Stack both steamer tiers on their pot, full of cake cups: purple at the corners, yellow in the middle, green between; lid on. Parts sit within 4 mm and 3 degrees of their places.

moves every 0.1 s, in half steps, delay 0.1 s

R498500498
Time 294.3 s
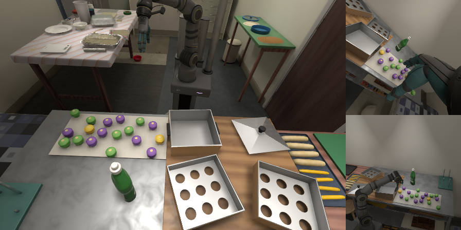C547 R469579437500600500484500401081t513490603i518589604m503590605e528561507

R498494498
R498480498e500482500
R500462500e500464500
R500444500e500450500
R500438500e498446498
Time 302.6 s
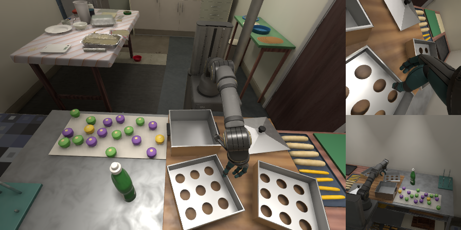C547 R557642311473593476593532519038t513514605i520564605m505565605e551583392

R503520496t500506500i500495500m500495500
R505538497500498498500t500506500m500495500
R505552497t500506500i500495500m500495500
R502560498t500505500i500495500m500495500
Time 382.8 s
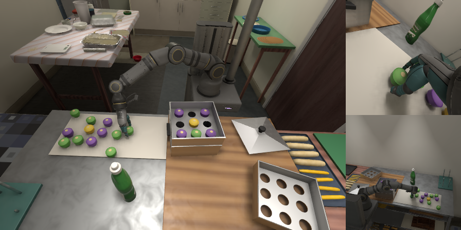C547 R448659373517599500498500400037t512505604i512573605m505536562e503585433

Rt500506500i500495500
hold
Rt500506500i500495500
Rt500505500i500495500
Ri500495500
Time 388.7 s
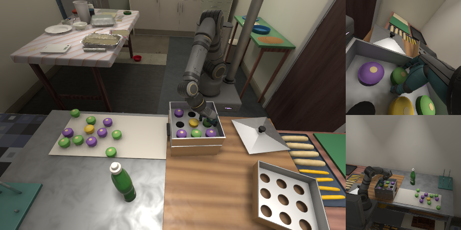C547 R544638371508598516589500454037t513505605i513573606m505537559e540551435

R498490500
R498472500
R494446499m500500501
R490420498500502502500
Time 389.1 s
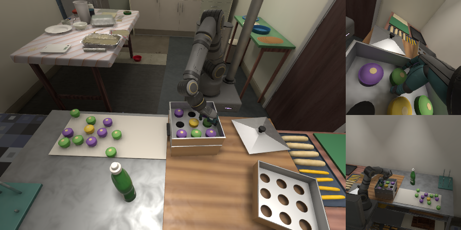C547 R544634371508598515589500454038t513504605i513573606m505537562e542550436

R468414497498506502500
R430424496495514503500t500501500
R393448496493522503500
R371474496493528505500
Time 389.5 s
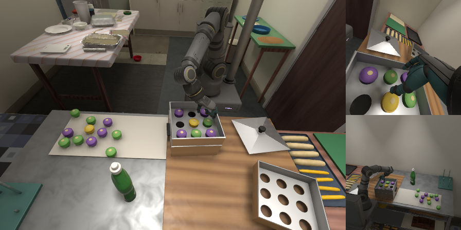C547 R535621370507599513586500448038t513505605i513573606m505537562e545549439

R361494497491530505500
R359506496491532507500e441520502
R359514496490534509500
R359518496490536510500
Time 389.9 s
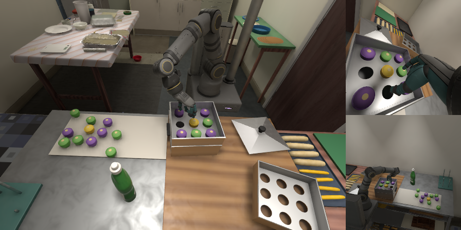C547 R512621370506600506575500434037t513505605i513573606m505537562e535552438

R361520497490538510500
R361524497492540513500
R361526497492540513500
R361528495492540513500
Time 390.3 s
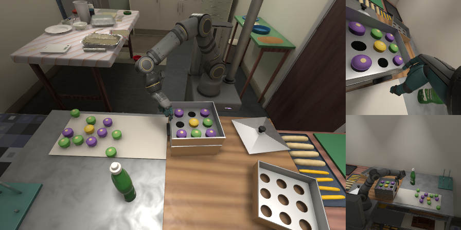C547 R488625369501600501559500419037t513505605i513573606m505537562e526557438

R363532495492540513500
R365534493494540513500
R365538493496538513500
R367542494496536513500
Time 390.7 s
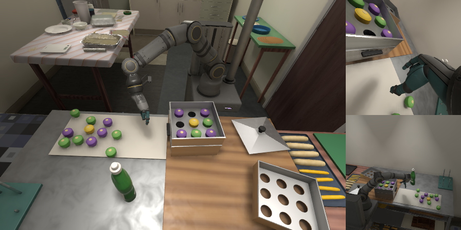C547 R466630368494600497539500408037t513505605i513573606m505537562e517565436

R369548494496534513500
R373556493496532513500
R386566493498530512500
R406572492498524512500
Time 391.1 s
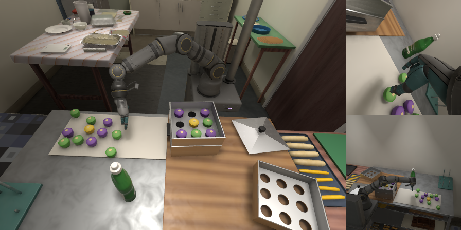C547 R444639367487599497521500402037t513505605i513573606m505537562e508577432

R434570495498518510500
R462560496499512506500
R482544497499508504500
hold
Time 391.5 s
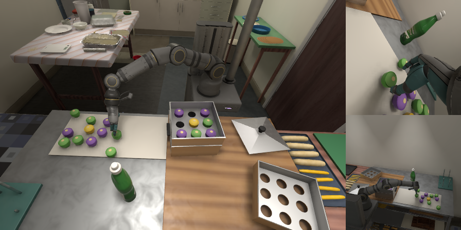C547 R435650367483599498513500401037t513505605i513573606m505537562e504586430

R500510498
hold
hold
hold
R500514500
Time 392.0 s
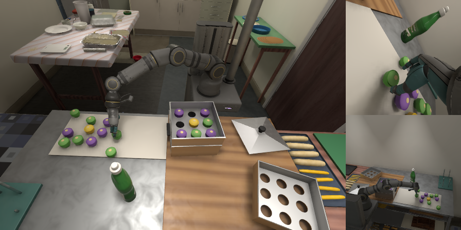C547 R435651367483598498512500401037t513505605i513573606m505537562e504586430

R502528500
R502538500
R502538500
R500530500
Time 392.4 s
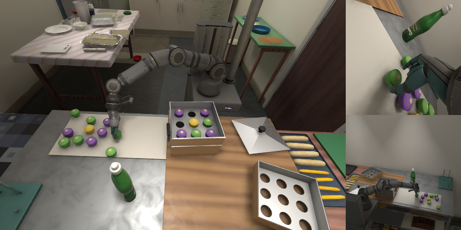C547 R435655367483598498512500401037t513505605i513573606m505537562e503588430

R500520500
hold
hold
hold
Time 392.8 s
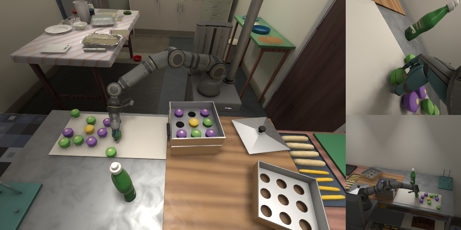C547 R435659367483598498512500401037t513505605i513573606m505537562e502589430

hold
Rt500503500i500497500
hold
Rt500503500i500497500
Rt500503500i500496500
Rt500503500
Rt500503500i500496500
Rt500503500i500495500
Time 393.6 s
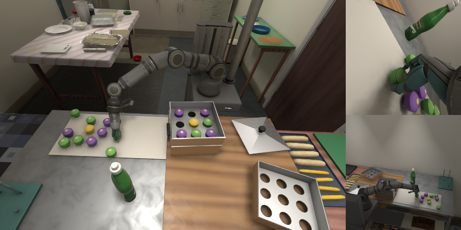C547 R435659367483598498512500401030t513510605i513568606m505537562e502589430

Rt500504500i500495500
Rt499501500i500498500
Rt500506499i501495499m500500498
R502492498t500507499i501494499m500500497
R502480498t501508499i501492499
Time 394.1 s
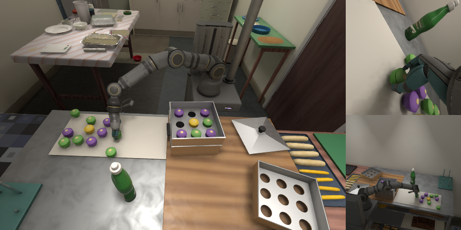C547 R435659367483598498512500401027t513511605i513565605m505537561e502589430

R504460499500498500500m500500497
R508438499500492500500
R522416500500484500500m500500497
R544400501500478500500
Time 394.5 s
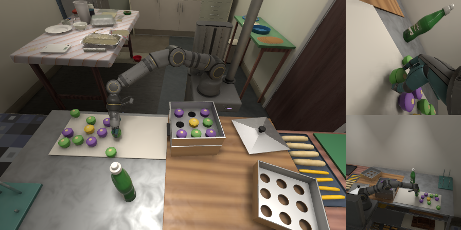C547 R436652367483598498514500401027t513511604i513565605m505537558e504585430

R568396504500470500500
R591400503500466500500m500500498
R607412504500462498500
R619424504500460498500
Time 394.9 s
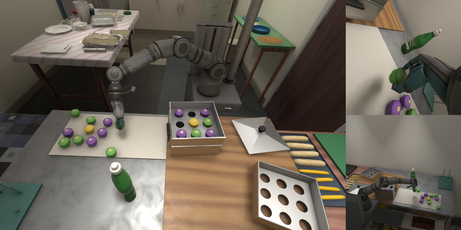C547 R447635367483598495530500405027t513511604i513565605m505537555e511572434

R627436503500458498500
R632444502500456498500
R633452502500456500500
R635458503500454498500
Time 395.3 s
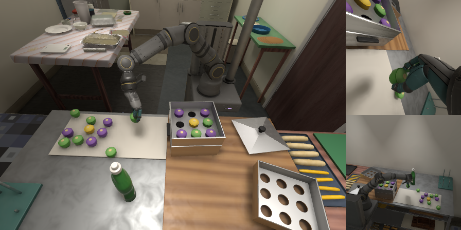C547 R467625368485598491552500415027t513511604i513565605m505537555e521560438

R637464505500456498500
R637472503502456498500
R639484503502460498500
R637500503500462498500
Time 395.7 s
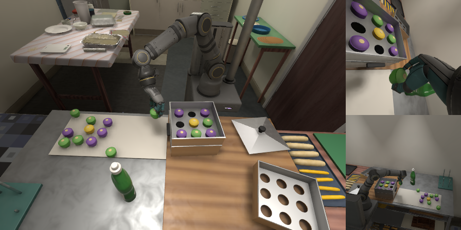C547 R490619369487598487571500430027t513511604i513565605m505537555e533553441

R623522503500466498500
R597546502500472500500
R565558501500478500500
R535558500
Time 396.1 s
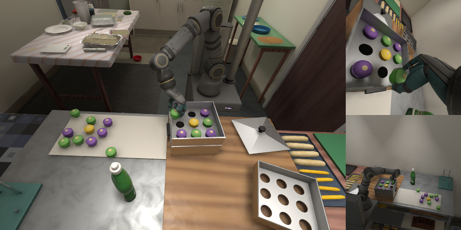C547 R509623369490598485583500444027t513511604i513565605m505537555e540550442

R514542500500492498500
R504526501
hold
hold
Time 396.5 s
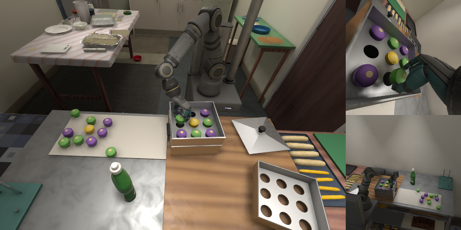C547 R512630369491598485586500448027t513511604i513565605m505537555e539551441

hold
hold
R498510500
R498522502
R499532504
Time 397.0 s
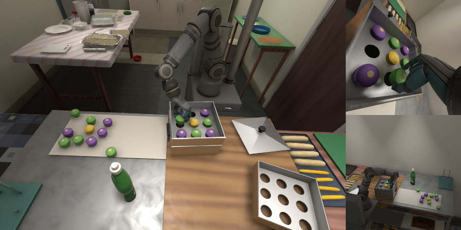C547 R512631370491598485586500448027t513511604i513565605m505537555e538551441

R500534502
R500530502
R500526500
hold
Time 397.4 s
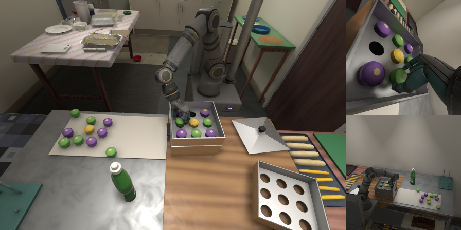C547 R512636370491598485586500448027t513511604i513565605m505537555e536552440

hold
hold
hold
Rt501505499i500494499
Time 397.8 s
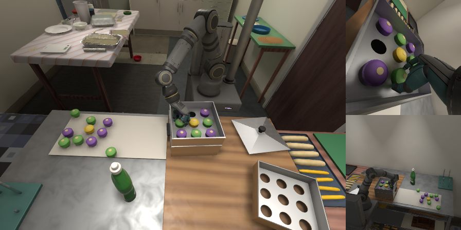C547 R512638370491598485586500448027t513512604i513565605m505537555e535552440

Rt500502500i500498500
Rt500499500i500501500
Rt500499500i500501500
Rt500498500i500502500
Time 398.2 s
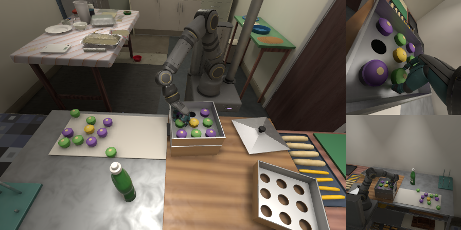C547 R512638370491598485586500448030t513510604i513567605m505537555e535552440

Rt500497500i500502500
Rt500495500i500506500m500500501
Ri500506500m500500504
Rm500500505
Rm500500505
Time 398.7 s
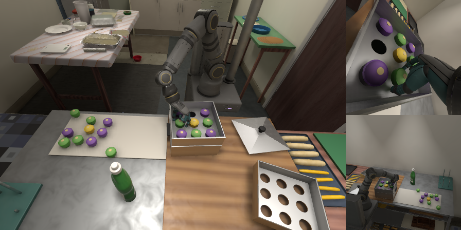C547 R512638370491598485586500448037t513505604i513573605m505537558e535552440

R500498498m500500504
R500484498
R500464498
R500436498502504500500m500500501
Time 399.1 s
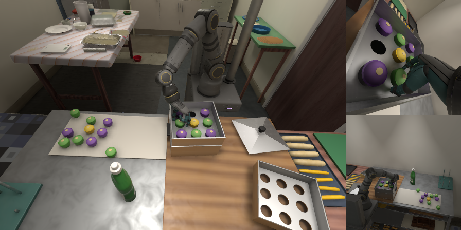C547 R512636370491598485586500448038t513505604i513574605m505536562e536552440

R494420497502508498500
R472426487505520497500
R447448479509532493500
R430472472512540492500
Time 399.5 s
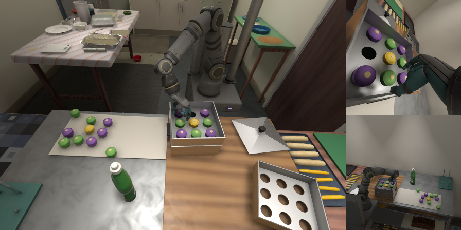C547 R509624369491599488580500441038t513505604i513574605m505536562e539550441

R424490471512544490500e449522489
R426500471510544490500
R427506473508546489500
R431508474508546489500
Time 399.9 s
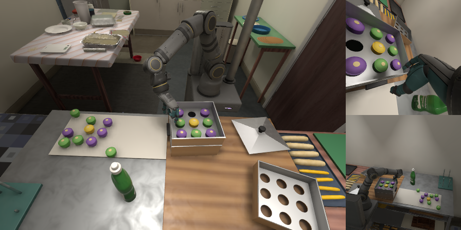C547 R496623364496600497563500423038t513505604i513574605m505536562e531554439

R435510475508546487500
R437510477506544487500
R439510477506544487500
R441510480504546487500
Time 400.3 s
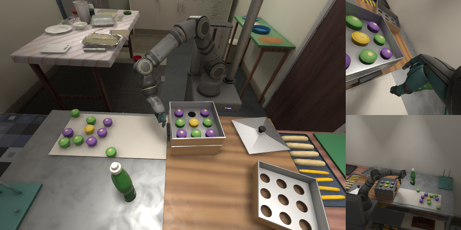C547 R486625361503600501541500409038t513505604i513574605m505536562e525558436

R443512480504546487500
R443512480504546487500
R443512480502544486500
R443512480502544486500
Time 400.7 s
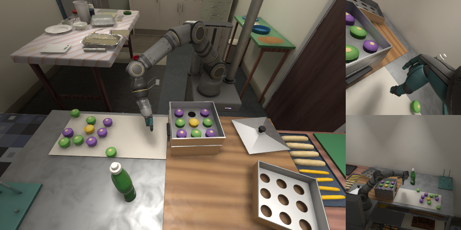C547 R477626357512599502516500401038t513505604i513574605m505536562e521563433

R444512480500544486500
R446514481500546486500
R446514481498546486500
R444514482498546487500
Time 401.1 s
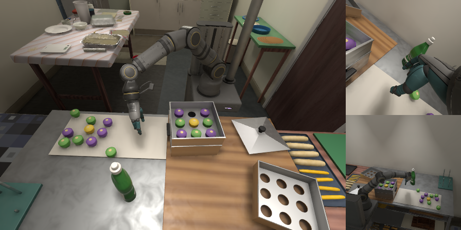C547 R468629354520598498490500400038t513505604i513574605m505536562e517567430

R444516482496544487500
R444518482496544487500
R444518482494544487500
R444518482494546487500
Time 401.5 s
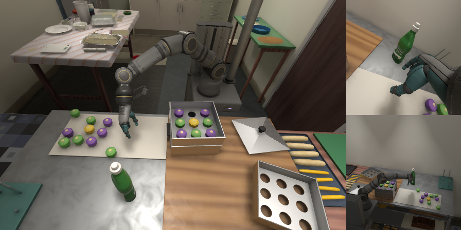C547 R459631351527596490466500406038t513505604i513574605m505536562e514572427

R444520482494546487500
R444522482492546488500
R442526482492546488500
R442528482490546490500
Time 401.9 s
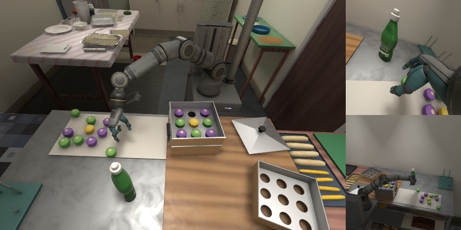C547 R449635348530593479442500418038t513505604i513574605m505536562e511577425

R442532482490544490500
R442540482490544490500
R444546480490544490500
R450554483489542492500
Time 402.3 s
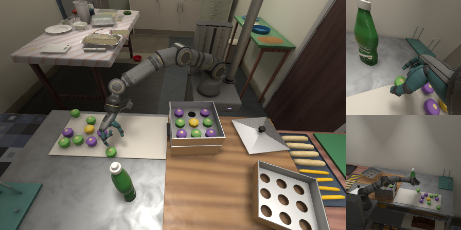C547 R440641344529590466424500435038t513505604i513574605m505536562e508584421

R462556487491536494500
R475550492492526497500
R489542496494518497500
R496526499
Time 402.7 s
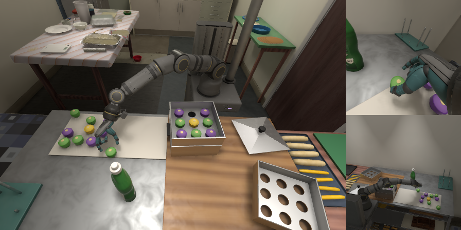C547 R434649342525587457414500450038t513505604i513574605m505536562e507589419

R498514500
R500504498
hold
hold
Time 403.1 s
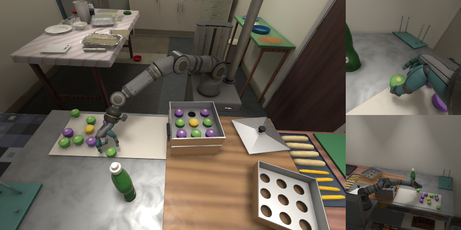C547 R434651342525587456413500451038t513505604i513574605m505536562e507590419

hold
R500512500
R500526502
R500536502
R500536500
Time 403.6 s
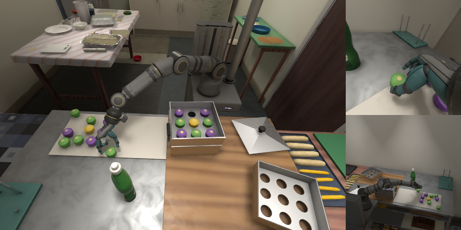C547 R434655343525587456413500451038t513505604i513574605m505536562e506591419

R502528500
R500518500
R500510500
hold
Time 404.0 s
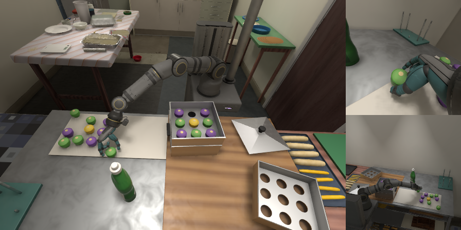C547 R434659343525587456413500451038t513505604i513574605m505536562e505593419

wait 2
Rt500505500i500496500
hold
Rt500505500i500496500
Rt500504500i500495500
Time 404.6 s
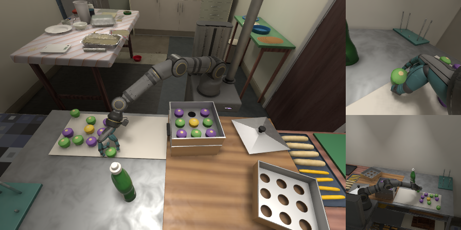C547 R434659343525587456413500451031t513509604i513570605m505536562e505594419

Rt500504500
Rt500504500i500495500
Rt500501500i500498500
Rt500504500i500494500m500500499
Rt500506499i501493499m500500497
Rt500508499i501492499
R502492500m500500497
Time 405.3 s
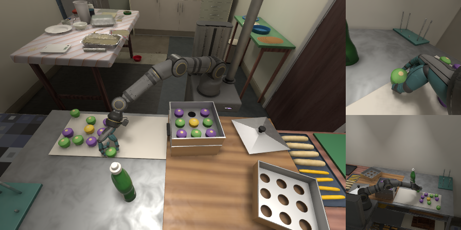C547 R434659343525587456413500451027t513511604i513565605m505537560e505594419

R502480500t500508499m500500497
R504460501500498500500
R506438501500490500500m500500497
R517418507500480500500
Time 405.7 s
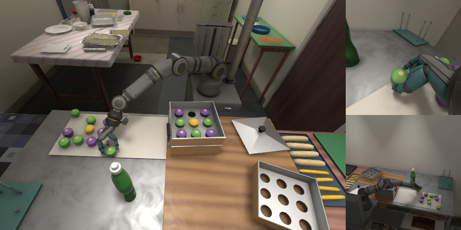C547 R434655343525587457413500451027t513512604i513565605m505537557e506591420

R532400514500472500500
R553394523500464500500t501508500m500501498
R572400530500458500500
R585414539500454500500
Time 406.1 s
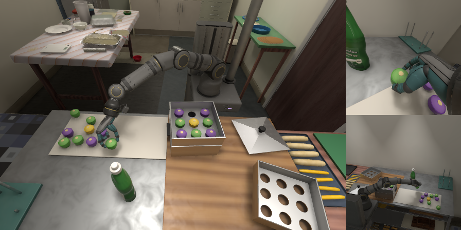C547 R440639345531587461422500438027t513512604i513565605m505537555e509580425

R593428540500452500500
R597440541500452500500
R597450541500452498500
R597458541500452498500
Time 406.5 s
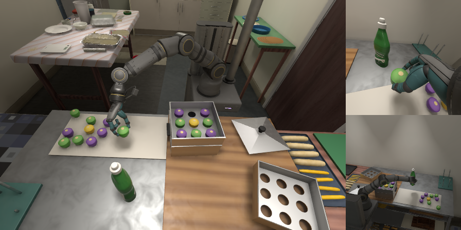C547 R455627352540587470441499419027t513512605i513565605m505538554e514569432

R594464542500450498500
R594470542500450498500
R595474540500452500500
R595476538500452500500
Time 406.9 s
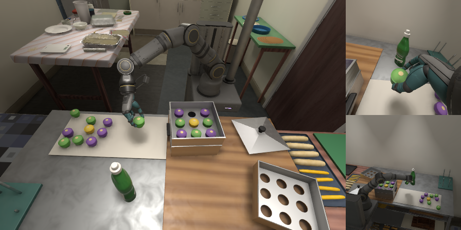C547 R471622360546587482465500406027t513512605i513565605m505538554e519563437

R597478541502452498500
R597480541502452498500
R599484541502452498500
R600486541500452498500
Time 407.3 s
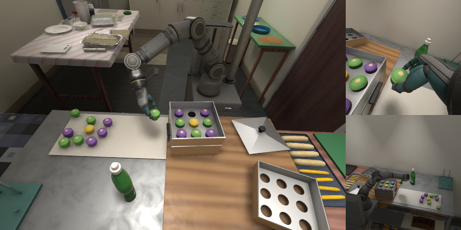C547 R486618367549587495491500400027t513512605i513565605m505538554e525557440

R604488544500452498500
R608492547500452498500
R612498547500452498500
R616508548500452498500
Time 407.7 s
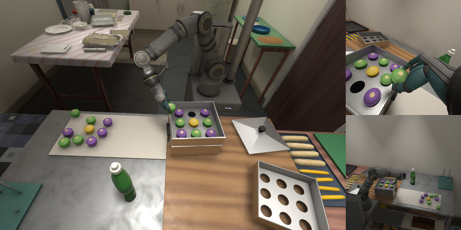C547 R503616375549587509518500402027t513512605i513565605m505538554e533552442

R618522548500452498500
R606540544500458498500
R583558534502464500500
R555564524502474500500
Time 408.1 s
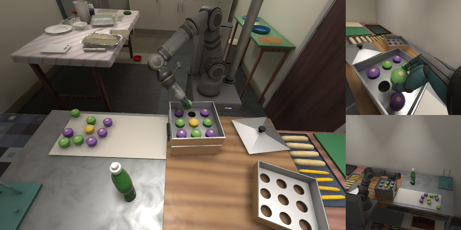C547 R522620383545587521542500409027t513512605i513565605m505538554e541549443

R529558511500482500500
R511542504
R504526501
hold
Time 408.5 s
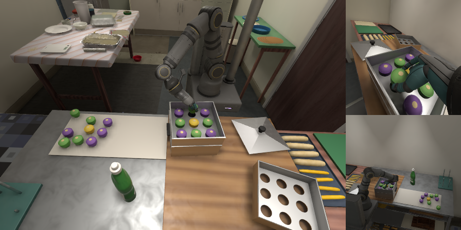C547 R527629386543587525551500414027t513512605i513565605m505538554e539550442

hold
hold
hold
R498510500
R498522500
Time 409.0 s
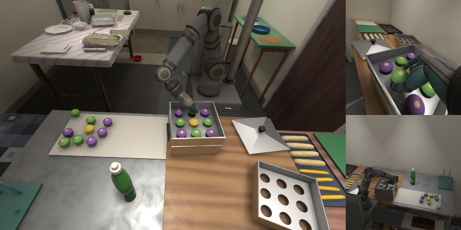C547 R527630386543587525551500414027t513512605i513565605m505538554e538550442

R498532500
R498534500
R498530500
R498524500
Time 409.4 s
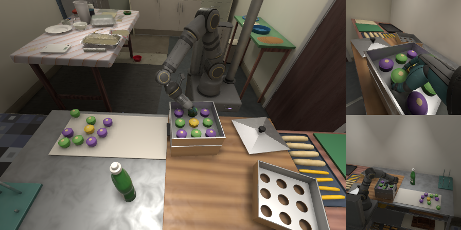C547 R527635386543587525551500414027t513512605i513565605m505538554e535552441

R500516500
hold
hold
R500502498
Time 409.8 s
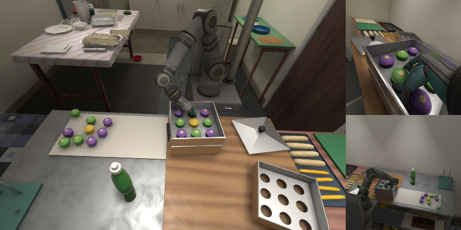C547 R526638386543587525551500414029t514511605i512566606m505538554e534552441

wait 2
Rt500504500i500496500
Rt499500500i499500500
Rt500499500i500501500
Rt500498500i500502500
Rt500498500i501502500
Rt500497500i500503500
Rt500495500i500506500m500499503
Rm500500505
Rt499498500m500500505
